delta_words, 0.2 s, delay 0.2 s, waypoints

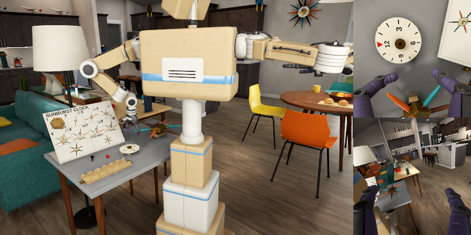R 576 143 1171, -55 14 82, 82 27 50, 126, tips 0 -74 146, 0 74 147. L -285 536 1360, -7 97 25, -73 -22 64, 63, tips 0 47 146, 0 -33 135. Base. Camera 637, -1 31 95, 100 2 0

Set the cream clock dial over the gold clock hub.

R near 1 L left 13 down 18 near 16 tipnear 7 ccw 15 tipright 5 close 9t500492491i500503496 B500500500
